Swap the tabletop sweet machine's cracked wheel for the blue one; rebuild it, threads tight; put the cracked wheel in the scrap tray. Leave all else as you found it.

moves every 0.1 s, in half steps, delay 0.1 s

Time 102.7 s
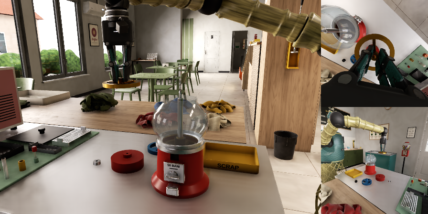C514 R467518422501600500400501500017e549451511

R419568505500518503500e469550452
R425576505500518503500
R429584504501518501500
R438588504501518501500
R446592501500518503500e479558457
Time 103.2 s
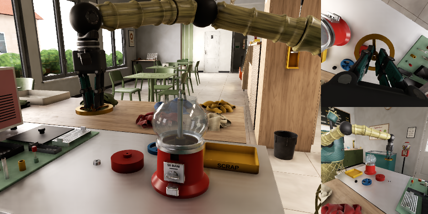C514 R446538423501600500401501516017e542464497

R455596502500518503500e481566463
R460600502500518503500e483568464
R466604502500518503500e487564466
R474604502500516503500e490564471
R483604500501514501500e494564470
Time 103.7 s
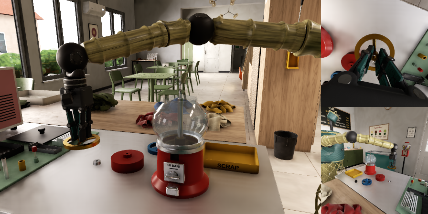C514 R435564424501600500405501532017e537481485

R489604500501510501500e494564470
R493598498e499558479
R497584500500502503500e498550486
R500562500e497538489
R503540500e500526497
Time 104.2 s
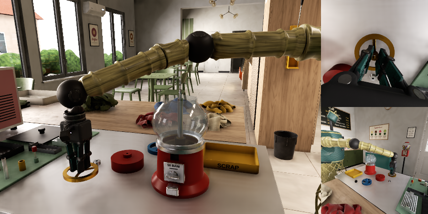C514 R432590424500600500408500538017e535498478

R501520499
R503514500
hold
R500500500
hold
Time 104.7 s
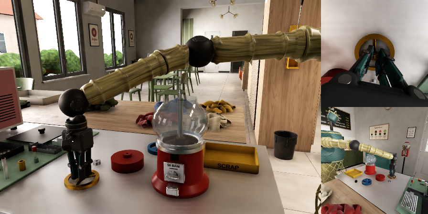C514 R433595424499600500408499538017e535502477

hold
R501500499
R500502500
R500506500
R501498499
hold
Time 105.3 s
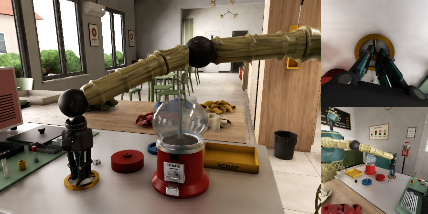C514 R433595424500600500408500538017e535502477

R500498500
hold
hold
hold
R500498500500502500540
R500498500500502500540
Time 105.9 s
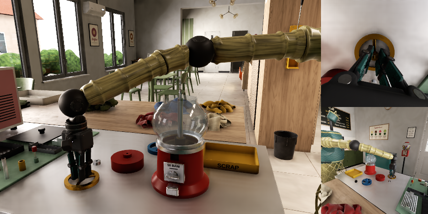C514 R433595424499600500408499538017e535502477

R500498500500500500540
R501498499500498500540
R501488499500500500540
R500472500500500500539
R501444501
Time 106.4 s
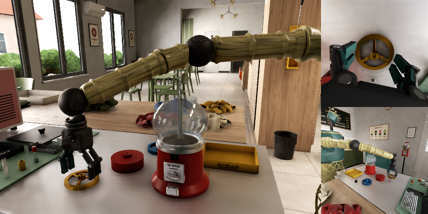C514 R432593424499600500408499539108e535501477

R506422500500502500500
R507402499500506500500e502442526
R513396496501510499500e504440521
R517396498501516499500e508436526
R524396496500520500500
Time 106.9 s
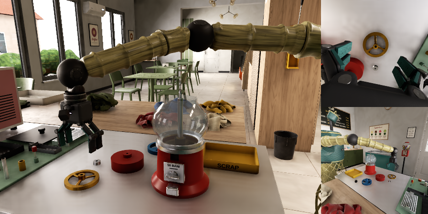C514 R434570424499600501410499544111e536488483

R534398498499522499500
R542400498500524497500
R551408496500524497500e521434543
R561414495500522500500e521436549
R572422495499522499500e527438555
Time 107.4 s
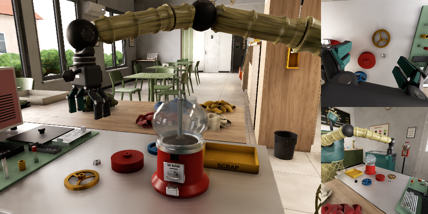C514 R445544423499600500421499562111e540468493

R582430497500522497500e530440552
R591442494500524497500e531444550
R596454491500524497500e533448549
R601466493500522497500e533454549
R605474495500522497500e533458546
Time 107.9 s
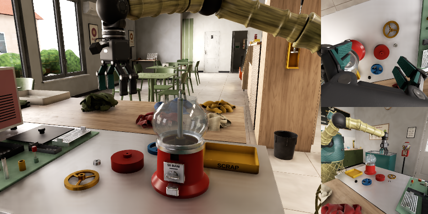C514 R468528422498600500436499577111e548452508

R606482493500524497500e533462543
R606488493500522497500e530468540
R606496493500520497500e529472536
R606502493500516497500e527476532
R595506493500512497500e522482526
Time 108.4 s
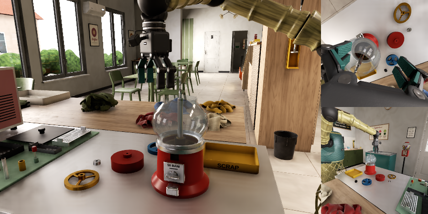C514 R497524420498600500453499588111e557441520

R581510495e516488520
R555516495500502497500e507498513
R530518497e500504506
R511516497
R504514499
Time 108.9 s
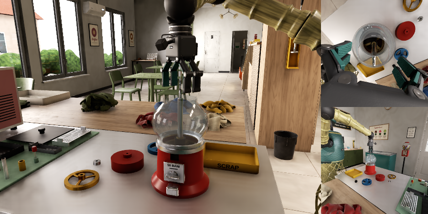C514 R512528420499600501457499590111e561438525

hold
hold
hold
R499510499
R499518499
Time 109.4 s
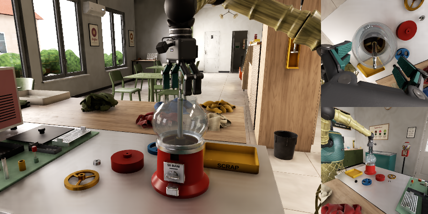C514 R513529420500600500457499590111e561439525

R499522499
R501522499
R501518499
R500512500
hold
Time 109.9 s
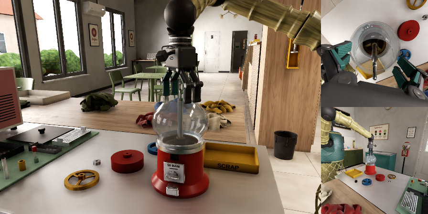C514 R512534419500600501457499590111e559440524

hold
R501498499
hold
hold
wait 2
R500500500500500500474
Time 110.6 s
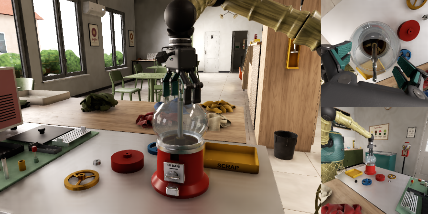C514 R512535419500600500457499590111e559441524

hold
hold
hold
hold
hold
R501492499
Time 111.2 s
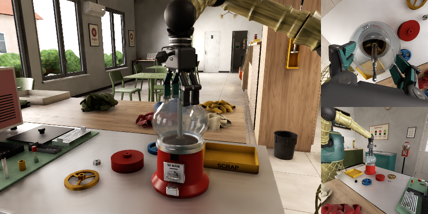C514 R512535419500600500457500590097e559441524

R501480499e504498504
R501456499e510490507
R501430499e517476506
R502408496500498500500e521466505
R503396494500494500500e523464503
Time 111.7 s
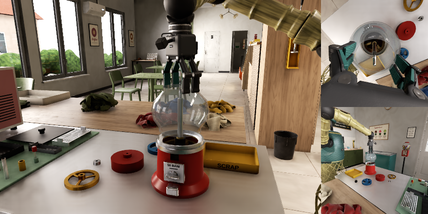C514 R512524419500600500457500590097e561438525

R504392493500492500500e523464501
R504392493500488500500e521464496
R507394487500486500500e519466491
R510394482500484500500e516466485
R518402472501482501500e513466479
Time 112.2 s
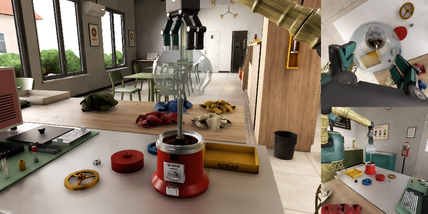C514 R514495417500600500448500585097e567429525

R522416462501482501500e508468471
R530442453500484500500
R534474443500486500500
R542508433500486500500e489490456
R547530425500484500500e480500450
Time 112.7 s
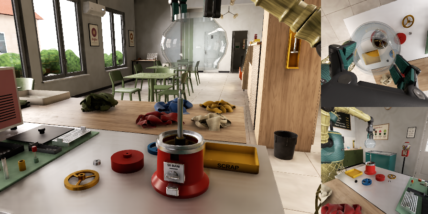C514 R521480405499600500435499576097e569421517

R548546422500482500500e476504448
R546558426499482499500e475508447
R542570433499482499500e472516450
R537580443500480500500e470524454
R533586450500480500500e470528457
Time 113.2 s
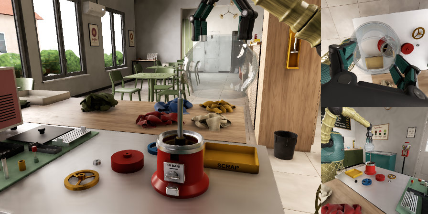C514 R533495386499600501423499564097e563422503

R527594458499482499500e469532461
R522598465499482499500e467538465
R518600472500482500500e467542465
R515602478500482500500e468544469
R512604481499480499500e470548471
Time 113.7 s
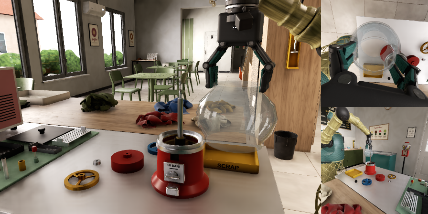C514 R540521376499600501413499549097e554431491

R512604486499482499500e471550472
R509606489499484501500e471552475
R504604493499488501500e474552475
R504606496500490500500e475552474
R503600497500494500500e478550477
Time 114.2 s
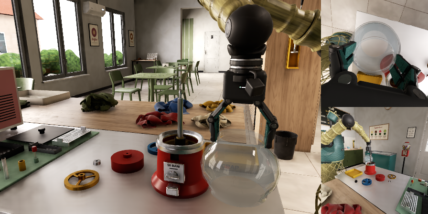C514 R542550372500600500407500536097e546444483

R501592499500496500500e481546480
R500572500e485538484
R500550503e490526490
R500528503e495516494
R500516500
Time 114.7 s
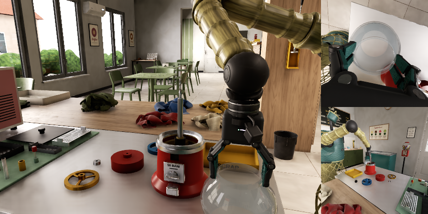C514 R542570372500600501406500533097e542456478

R500508500
hold
hold
R500504500
R500502500
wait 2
R500498500
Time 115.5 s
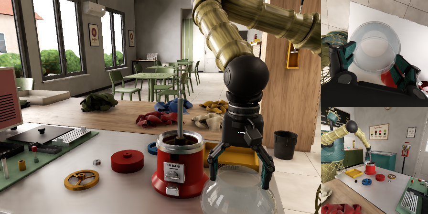C514 R542571372500600500406499533097e542456478

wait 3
R500502500500500500515
hold
R501504499
R501500499
R500488500
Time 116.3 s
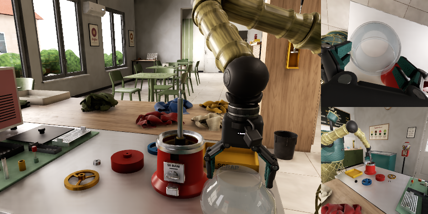C514 R542571372500600500406499533112e542456477

R500472500
R501446501500502500500e509474516
R500426503500506500500e513466523
R496410507500514500500e520454527
R493404513500522500500e525446529
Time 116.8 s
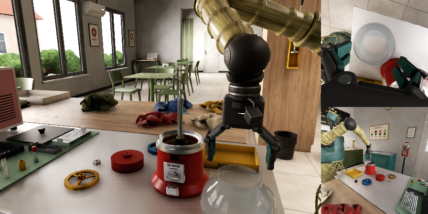C514 R542558372499600500407499537112e544451481

R488404519500530500500e527446535
R484412526500534500500e527452538
R479420533501536499500e527458540
R475422540501536499500e527460546
R470428547501534499500e528466550
